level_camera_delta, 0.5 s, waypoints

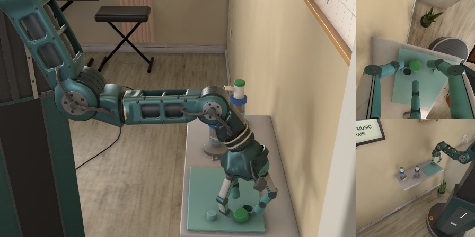R 133 658 786, 0 100 0, -95 0 32, 57, tips 0 -37 152, 32 18 152, -32 19 152. Base. Camera 702, 0 49 87, 100 1 0

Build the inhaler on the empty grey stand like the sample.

R501502497506568502501t500500500i500500500m500500500 B500500500
